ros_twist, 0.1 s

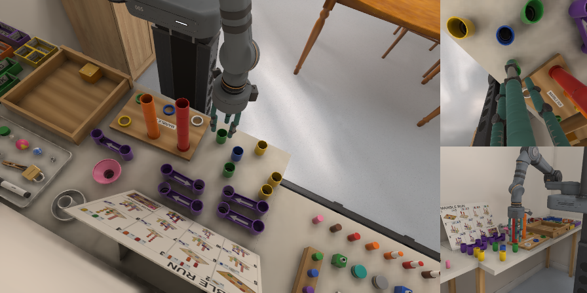R 281 307 88, 0 0 -100, 100 1 0, 49. Base. Camera 747 394 791, -49 -9 -87, -36 93 11

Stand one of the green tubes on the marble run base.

twist: {linear: {x: 0.000, y: 0.000, z: 0.000}, angular: {x: 0.00, y: 0.00, z: 0.00}}
gripper: {position: 0.049}
cmd_vel: {linear: {x: 0.000, y: 0.000}, angular: {z: 0.00}}
